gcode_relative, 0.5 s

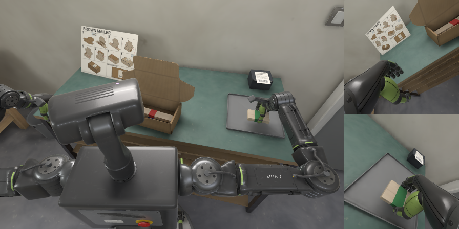R 430 -543 874, -1 0 -100, 98 -22 -1, 54, tips 15 13 124, 21 82 125, 4 82 125, -12 82 122, -28 78 109. L 344 389 973, 1 1 -100, -99 17 -1, 60, tips 15 -9 125, 21 -84 125, 4 -84 125, -13 -85 122, -27 -87 109. Base. Camera -201 -138 1564, 68 2 -73, 2 -100 -2

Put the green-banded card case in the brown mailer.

T1 G91 G1 X-7.6 Y64.1 Z19.1 A0.0 B0.3 C-1.2 S39.0
T2 G91 G1 X-0.1 Y-0.1 Z0.1 A0.0 B0.0 C0.0 S59.4
